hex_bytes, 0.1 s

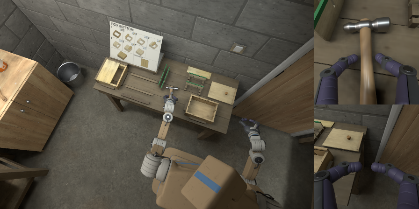R 602 1179 284, 17 58 80, 98 -1 -21, 15, tips 0 -16 130, 0 16 130. L 97 1368 520, 10 74 66, 99 0 -16, 32, tips 0 25 146, 0 -24 147. Base. Camera 1385, -1 95 31, 100 1 0

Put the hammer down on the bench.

800800800800800800E26800800800800800800800800800800800800CEF8007E6800800819800800800800
